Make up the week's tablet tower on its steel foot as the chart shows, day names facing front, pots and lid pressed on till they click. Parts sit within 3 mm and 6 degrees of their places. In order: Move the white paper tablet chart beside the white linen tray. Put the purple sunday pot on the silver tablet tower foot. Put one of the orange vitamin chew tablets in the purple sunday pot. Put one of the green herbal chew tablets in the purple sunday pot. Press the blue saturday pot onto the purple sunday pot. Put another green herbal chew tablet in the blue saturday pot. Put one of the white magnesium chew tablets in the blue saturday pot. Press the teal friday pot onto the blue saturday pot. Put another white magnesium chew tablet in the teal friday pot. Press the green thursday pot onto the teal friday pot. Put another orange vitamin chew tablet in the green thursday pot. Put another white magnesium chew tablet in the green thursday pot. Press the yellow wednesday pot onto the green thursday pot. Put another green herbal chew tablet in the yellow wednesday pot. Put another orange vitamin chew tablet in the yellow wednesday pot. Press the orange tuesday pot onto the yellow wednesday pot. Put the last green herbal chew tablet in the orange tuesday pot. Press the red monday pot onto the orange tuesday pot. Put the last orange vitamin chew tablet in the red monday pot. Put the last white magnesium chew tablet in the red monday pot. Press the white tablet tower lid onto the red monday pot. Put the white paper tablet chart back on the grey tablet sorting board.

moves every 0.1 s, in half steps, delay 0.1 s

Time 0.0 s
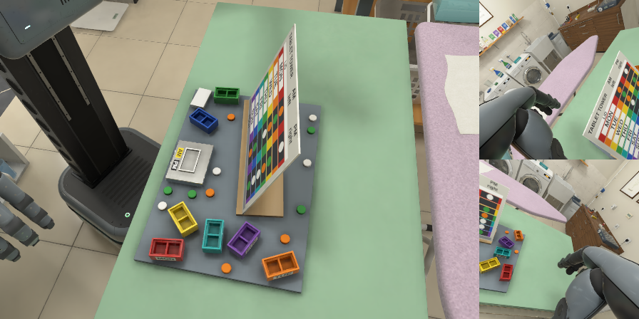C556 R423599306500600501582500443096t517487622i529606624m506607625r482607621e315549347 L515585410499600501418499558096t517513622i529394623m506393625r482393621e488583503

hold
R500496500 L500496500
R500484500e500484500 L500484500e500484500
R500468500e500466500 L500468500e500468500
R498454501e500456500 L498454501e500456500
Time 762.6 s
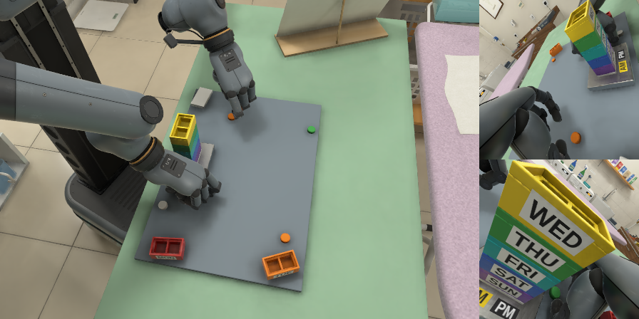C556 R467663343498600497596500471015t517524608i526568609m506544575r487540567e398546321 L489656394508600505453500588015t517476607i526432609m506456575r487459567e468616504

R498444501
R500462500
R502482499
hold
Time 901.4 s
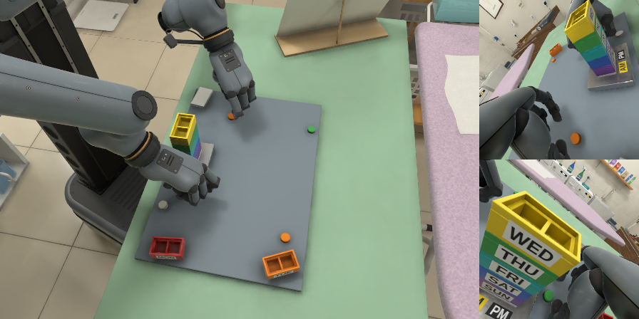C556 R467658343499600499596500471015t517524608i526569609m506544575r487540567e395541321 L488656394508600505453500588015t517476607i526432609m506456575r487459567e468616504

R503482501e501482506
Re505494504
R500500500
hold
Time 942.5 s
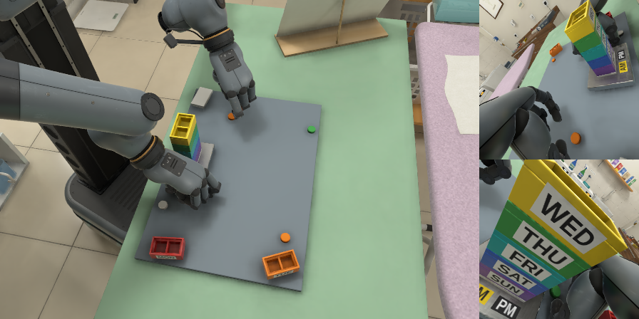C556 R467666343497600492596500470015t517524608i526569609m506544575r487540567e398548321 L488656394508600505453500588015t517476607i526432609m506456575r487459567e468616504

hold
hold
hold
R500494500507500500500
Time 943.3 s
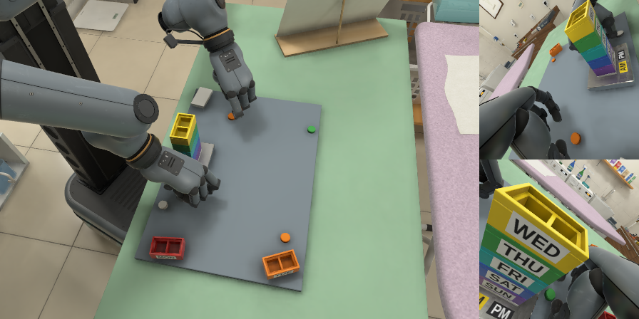C556 R467659343499600498595500470015t517524608i526568609m506544575r487540567e395545320 L489656394508600505453500588015t517476607i526432609m506456575r487459567e468616504

R498464501
R500482500
hold
hold
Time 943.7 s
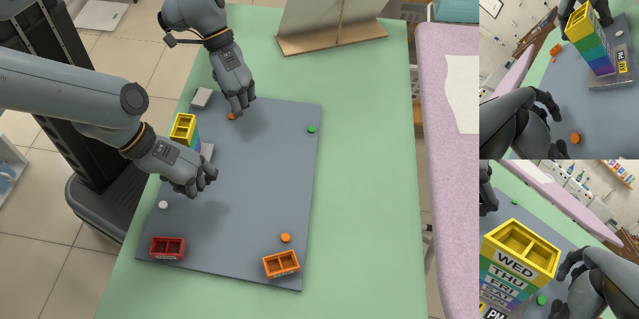C556 R467653343499600500596501471015t517524608i526568609m506544575r487540567e391538321 L488656394508600505453500588015t517476607i526432609m506456575r487459567e468616504

hold
R501516502496500500500
R501536502491500501500
R501550502489502502500
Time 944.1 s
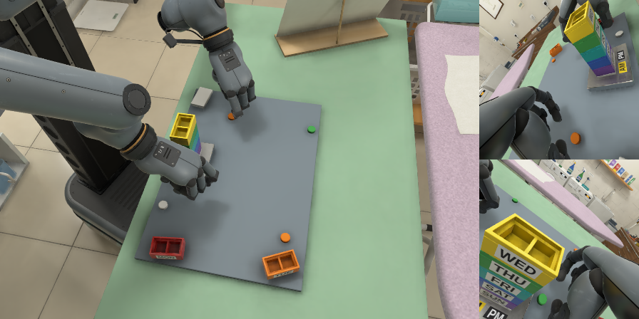C556 R467655343499600498596501471015t517524608i526568609m506544575r487540567e392539321 L488656394508600505453500588015t517476607i526432609m506456575r487459567e468616504

R503554501489502502500e534536506
R501544502492500502500e526528505
R499530503e515524503
R500518500497500499500
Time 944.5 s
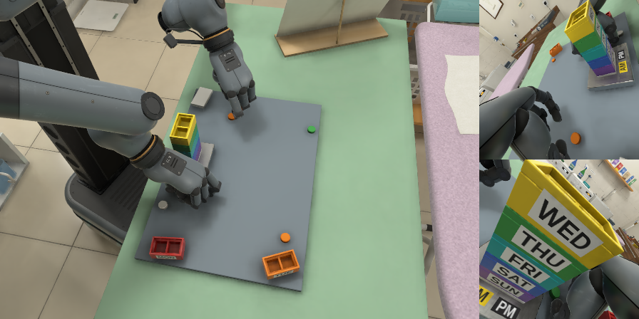C556 R467665343497600492596500471015t517524608i526568609m506544575r487540567e398547322 L489656394508600505453500588015t517476607i526432609m506456575r487459567e468616504

R499514498
hold
R497510499
hold
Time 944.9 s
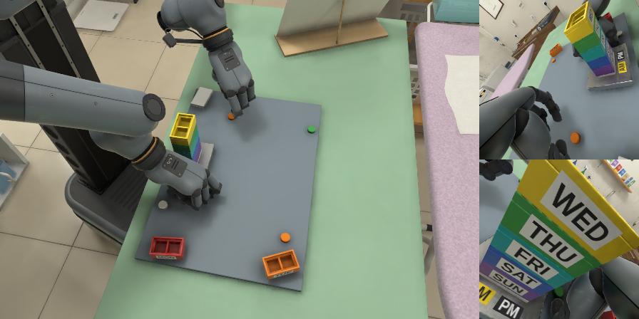C556 R467666343498600491596499471014t517525607i526568608m506544575r487540567e399549322 L488656395508600505453500588015t517476607i526432609m506456575r487459567e468616504

hold
R497494499505500501500
R499476498511500498500
R501450497512500497500
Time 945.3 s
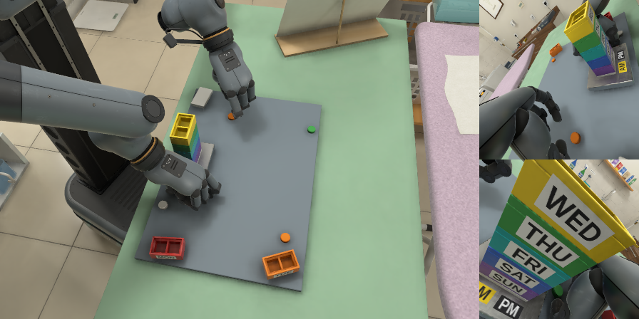C556 R467665343498600494596500470015t517525608i526568609m506544575r487540567e399549321 L488656394508600505453500588015t517476607i526432609m506456575r487459567e468616504

R499436498511500498500
R500444500506500499500
R499464503
R500482500
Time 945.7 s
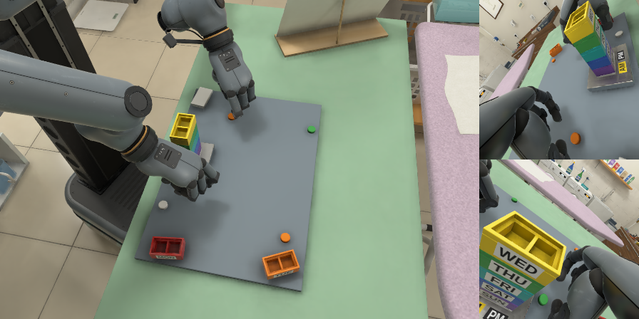C556 R467654343500600500595500470015t517524608i526569609m506544575r487540567e393540321 L488656394508600505453500588015t517476607i526432609m506456575r487459567e468616504

hold
hold
hold
R498516501496500500500
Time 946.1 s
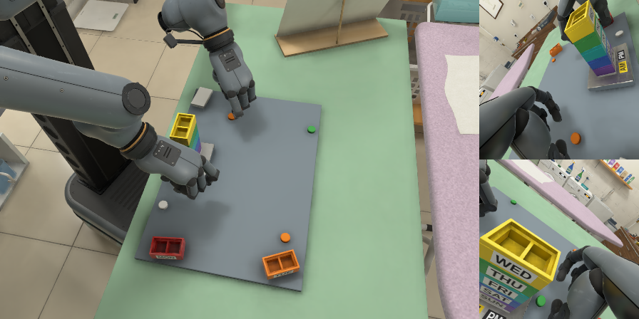C556 R467653343499600500595501470015t517524608i526569609m506544575r487540567e392538321 L488656394508600505453500588015t517476607i526432609m506456575r487459567e468616504

R499536503492500502500
R499550503490500503500
R501554502491500501500
R500544500493500500500e524532505
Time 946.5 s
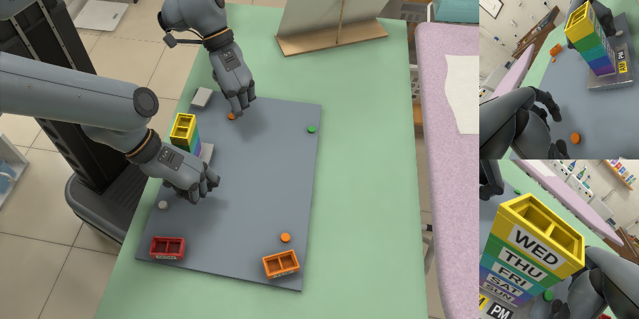C556 R467661343498600494596501470015t517524608i526569609m506544575r487540567e396543321 L488656394508600505453500588015t517476607i526432609m506456575r487459567e468616504

R498530501494500501500
R500518500
R500514500
hold
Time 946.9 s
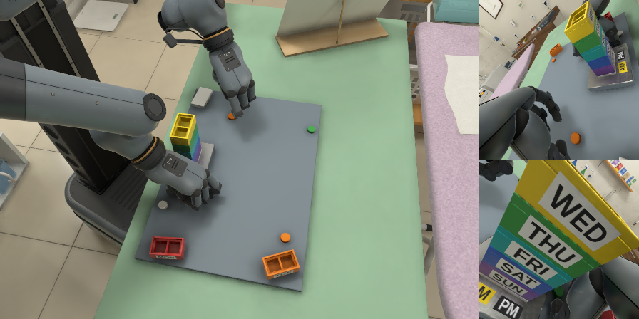C556 R467666343497600491595500470014t517525608i526568609m506544575r487540567e400548322 L488656394508600505453500588015t517476607i526432609m506456575r487459567e468616504

hold
hold
R497494499506500499500
R497476499511500498500
R499452498512500497500
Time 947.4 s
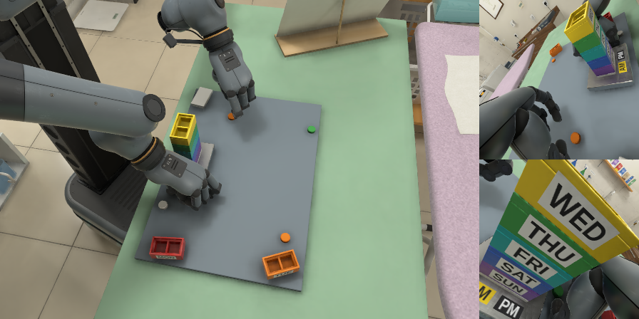C556 R467666343498600493595500470015t517525608i526568609m506544575r487540567e399548321 L488656394508600505453500588015t517476607i526432609m506456575r487459567e468616504

R499438498511500496500
R500444500
R500462500503498501500
R500484500
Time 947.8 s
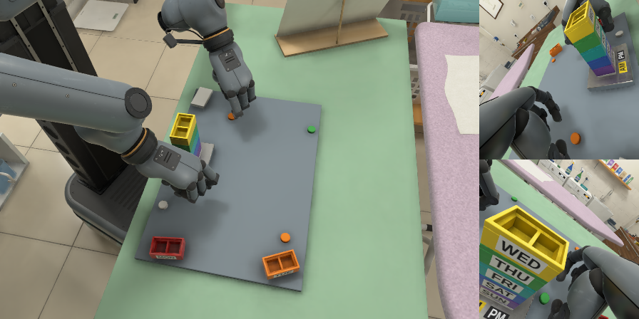C556 R467655343501600500595499470015t517524608i526568609m506544575r487540567e392540321 L488656394508600505453500588015t517476607i526432609m506456575r487459567e468616504

R502496499
hold
hold
R499516503496500500500
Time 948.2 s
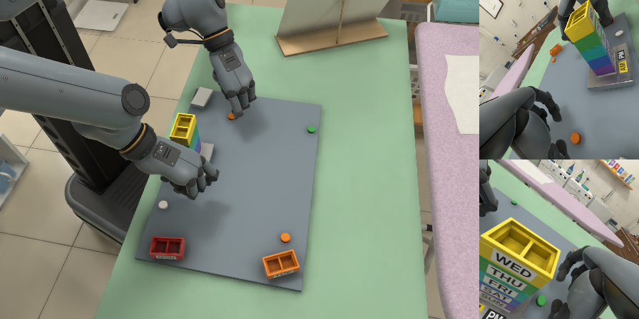C556 R467653343500600500596501471015t517524608i526568609m506544575r487540567e392538321 L489656394508600505453500588015t517476607i526432609m506456575r487459567e468616504

R499534503491500501500
R501548502489500502500
R501554502490502503500
R501544502492502502500
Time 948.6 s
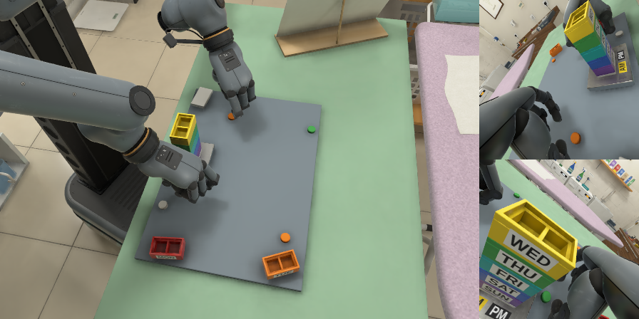C556 R467659343499600495596500471015t517524608i526568609m506544575r487540567e395543321 L488656394508600505453500588015t517476607i526432609m506456575r487459567e468616504

R498528501494500501500
R500518500
R500514500
hold
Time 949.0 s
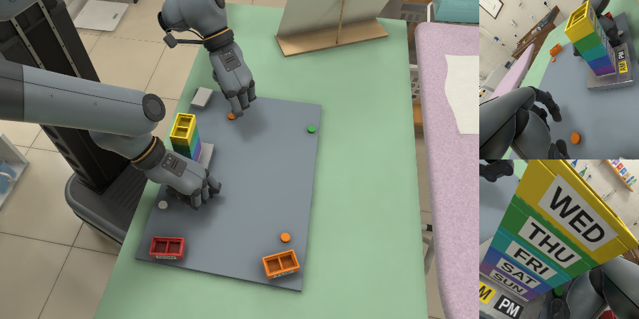C556 R467666343497600491596500470015t517524608i526568609m506544575r487540567e399549322 L488656394508600505453500588015t517476607i526432609m506456575r487459567e468616504

hold
hold
R497494499504500500500
R497476499511500498500e485472497
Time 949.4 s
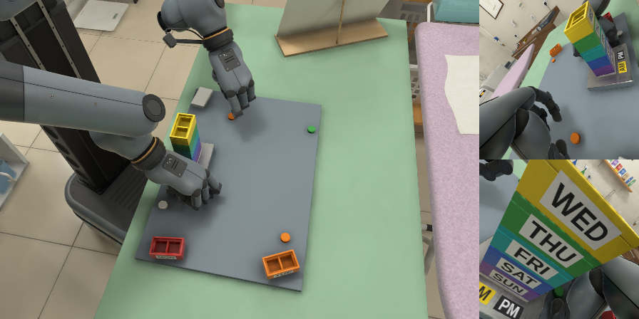C556 R467666343498600491596499470014t517525607i526568608m506544575r487540567e399549321 L488656394508600505453500588015t517476607i526432609m506456575r487459567e468616504

R501452497512500497500e478456499
R500436500511500498500
R498444501506500499500
R500464500
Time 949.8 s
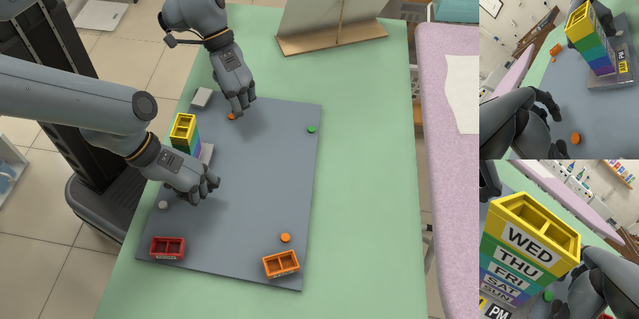C556 R467658343499600499595500470015t517524608i526568609m506544575r487540567e394541321 L488656394508600505453500588015t517476607i526432609m506456575r487459567e468616504

R502484499
hold
R500500500
hold
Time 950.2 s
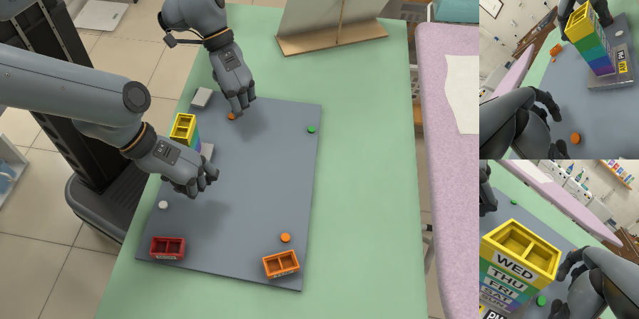C556 R467653343499600500595500470015t517524608i526568609m506544575r487540567e392538321 L488656394508600505453500588015t517476607i526432609m506456575r487459567e468616504

R498502501
R498516501496500500500
R500534500492500502500
R501548502490500503500
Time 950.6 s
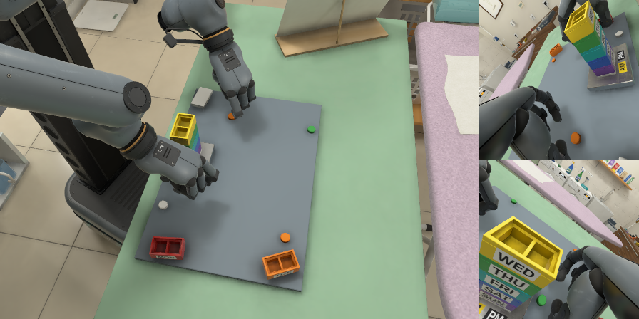C556 R467654343499600498595500470015t517524608i526568609m506544575r487540567e393539321 L488656394508600505453500588015t517476607i526432609m506456575r487459567e468616504

R501552502490500503500
R498542501491500501500
R498528501
R498520501497500499500
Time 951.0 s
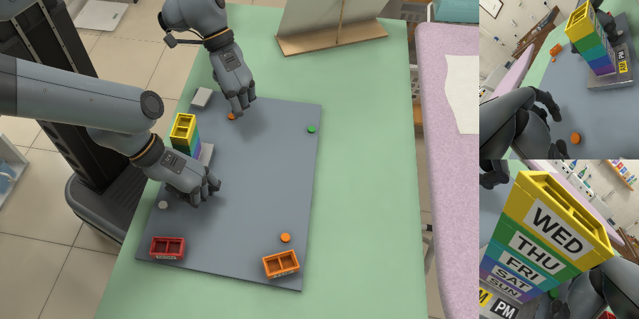C556 R467664343497600492596500470015t517524608i526568609m506544575r487540567e399547322 L489656394508600505453500588015t517476607i526432609m506456575r487459567e468616504

R500514500
hold
R498508501
hold
